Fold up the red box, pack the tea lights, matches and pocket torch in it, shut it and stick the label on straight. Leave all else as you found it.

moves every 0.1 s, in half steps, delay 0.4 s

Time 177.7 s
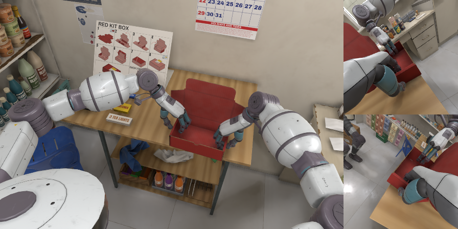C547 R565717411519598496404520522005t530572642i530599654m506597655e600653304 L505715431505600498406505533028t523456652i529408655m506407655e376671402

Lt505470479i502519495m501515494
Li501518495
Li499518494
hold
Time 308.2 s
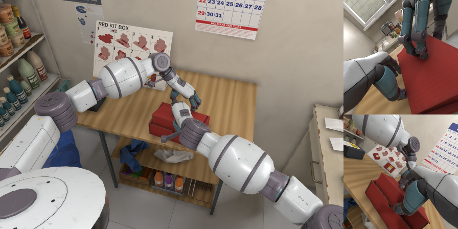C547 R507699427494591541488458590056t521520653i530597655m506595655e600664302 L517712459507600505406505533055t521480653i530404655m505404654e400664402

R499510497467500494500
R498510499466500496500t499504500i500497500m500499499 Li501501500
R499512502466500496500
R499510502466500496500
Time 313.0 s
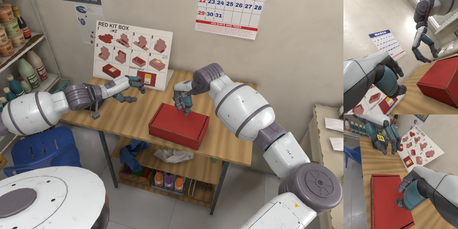C547 R513690438502600496446504584018t521539653i530577655m506577654e587651325 L463686451555571544441570460030t521467653i530417655m506417654e313687370

R509494518502484501500 L466506475517466489500
R510494519502484501500 L465508477517466489500e524590447
R510496519500484500500 L465508477516464491500
R509494518500482500500 L465508477516464491500
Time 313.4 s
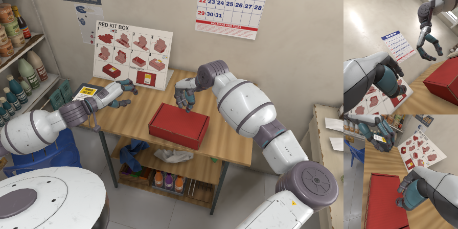C547 R515689442502600496436504577018t521539653i530577655m506577654e585651327 L455686446548560564457580457030t521467653i530417655m506417654e313707361

R509496518502482501500 L465510477516464491500
R510496519502484501500 L461508479517466489500
R510496519500484500500 L451506481516464491500
R508494520500484500500 L433502490511468492500e513544455
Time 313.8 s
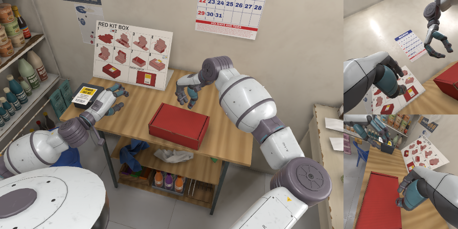C547 R517688446502600498427503568018t521539653i530577655m506577654e582652331 L446686441536548580474587459030t521467653i530417655m506417654e318724350

R510494519500484500500 L413494506503476495500e469498468
R508496515500486500500 L398488521494488499500e430454479
R504496509 L395482532486498501500e402416484
L394480537481506501500e388388486
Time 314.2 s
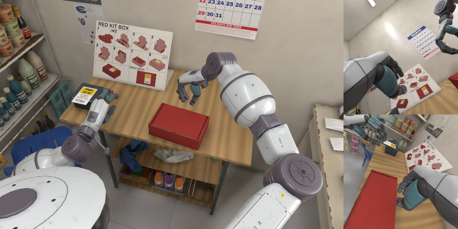C547 R520686450502600499419502559018t521539653i530577655m506577654e579653335 L435686438519537591490593464030t521467653i530417655m506417654e324738339

L395476540480508503500e384368479
L395476540480510503500e391356472
L395474540480510503500e399344465
L413480531483508502500e420360467
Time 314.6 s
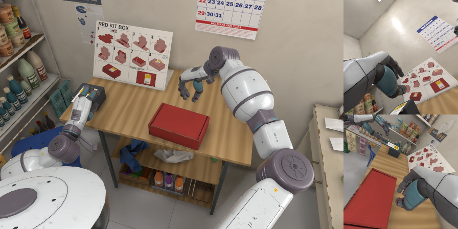C547 R521686452501600499416502554018t521539653i530577655m506577654e576653338 L414683444517544588491590456030t521467653i530417655m506417654e305723335

L452486518
hold
L502500501499500502500
hold
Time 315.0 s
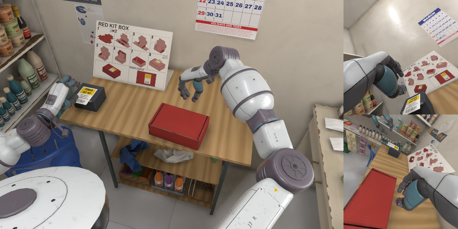C547 R521686452502600499416502554018t521539653i530577655m506577654e576653337 L395680451521555581486583447030t521467653i530417655m506417654e284692328

hold
hold
hold
R497500501
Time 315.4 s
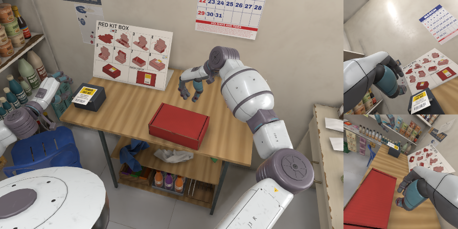C547 R521686452502600499416502554018t521539653i530577655m506577654e577653337 L392679452522558579485582444030t521467653i530417655m506417654e283688328

hold
hold
hold
R524512463499494497500
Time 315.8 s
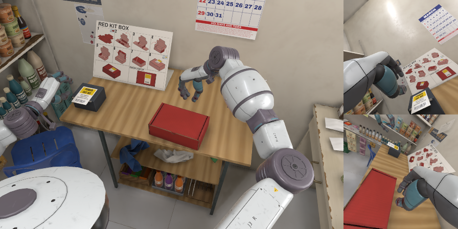C547 R520686452502600499416502554018t521539653i530577655m506577654e576653338 L391679452522558579485582444030t521467653i530417655m506417654e283689328

R547526428498488495500e551514441
R562532408498486495500e563516425
R560530407496486495500e556512428
R558536411494486494500e550510431
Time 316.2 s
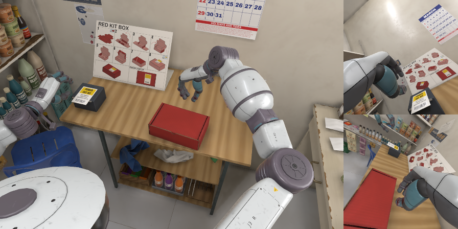C547 R523688448503600498414504551018t521539653i530577655m506577654e578654336 L391679452522558579485582444030t521467653i530417655m506417654e283689328

R552540419494488494500
R535544446496492495500
R516548474
R503532495
